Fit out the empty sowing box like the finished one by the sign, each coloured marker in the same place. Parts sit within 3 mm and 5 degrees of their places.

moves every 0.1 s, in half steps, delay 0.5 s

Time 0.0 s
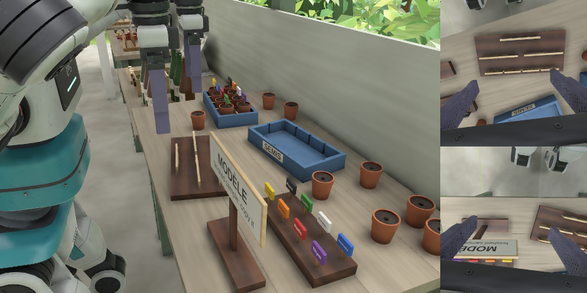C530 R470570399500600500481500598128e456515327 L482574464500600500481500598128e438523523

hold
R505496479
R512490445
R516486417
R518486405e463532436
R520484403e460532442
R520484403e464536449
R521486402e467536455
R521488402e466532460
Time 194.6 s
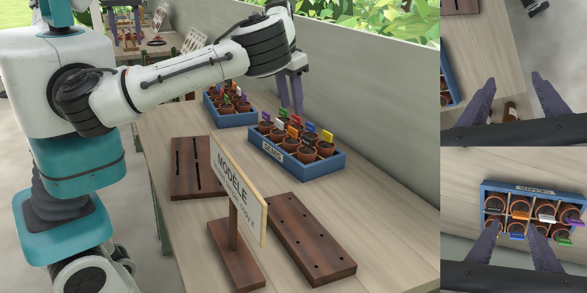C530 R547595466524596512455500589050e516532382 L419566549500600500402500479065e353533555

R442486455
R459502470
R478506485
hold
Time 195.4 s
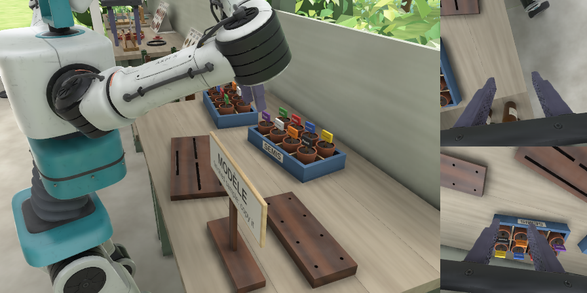C530 R520584445523596512455500589050e511529362 L419566548500600500402500479065e353533555

hold
hold
hold
hold
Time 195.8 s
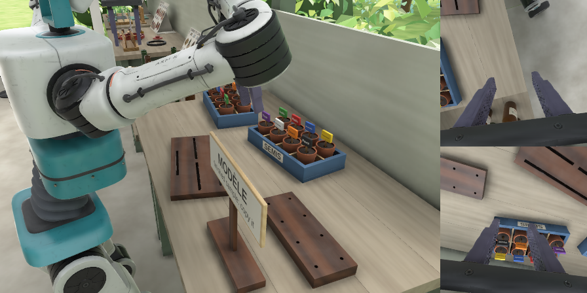C530 R520584445523597512455500589050e511529363 L419566549500600500402500479065e353533555

hold
hold
hold
hold
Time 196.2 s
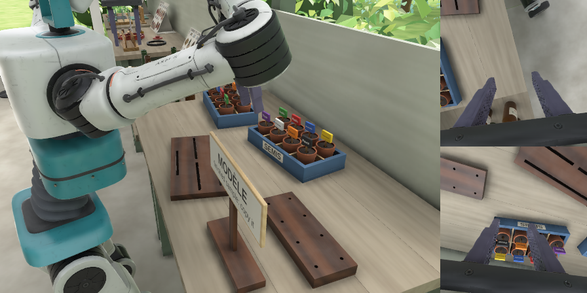C530 R520584445523597511455500589050e511529363 L419566549500600500402500479065e353533555

hold
hold
hold
hold
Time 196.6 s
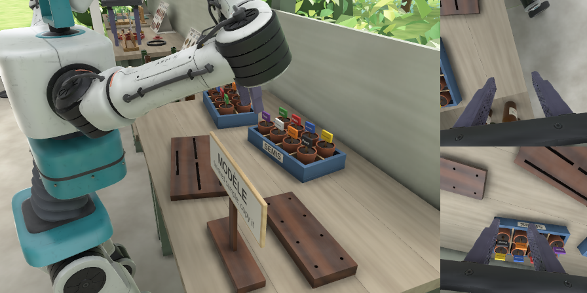C530 R520584445523597511455500589050e511529363 L419566549500600500402500479065e353533555

done
